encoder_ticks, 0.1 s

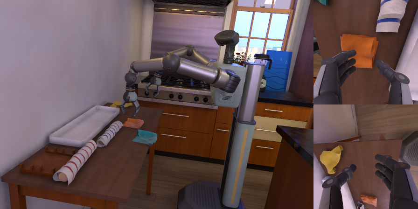R joints 125 41 -127 106 -61 10 -26, 588 -234 131, 25 5 -97, -97 2 -25, 46, tips 0 -33 145, 23 31 147, 0 31 147, -23 31 147. L joints 107 15 -123 61 -74 29 -46, 661 184 81, -3 0 -100, 100 -1 -3, 48, tips 0 33 145, 23 -32 147, 0 -32 147, -23 -32 147. Torso joints 685. Base. Camera 324 1575 545, 11 -96 -27, -99 -14 8
3469,2512,608,3258,1349,2157,1751,46,0,-33,145,23,31,147,0,31,147,-23,31,147,3266,2220,649,2738,1205,2382,1524,48,0,33,145,23,-32,147,0,-32,147,-23,-32,147,685,0,0,2048

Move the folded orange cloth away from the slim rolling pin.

3469,2512,608,3258,1349,2157,1751,46,0,-33,145,23,31,147,0,31,147,-23,30,147,3263,2234,657,2765,1212,2361,1540,44,0,29,145,23,-29,147,0,-29,147,-23,-29,147,685,0,0,2048
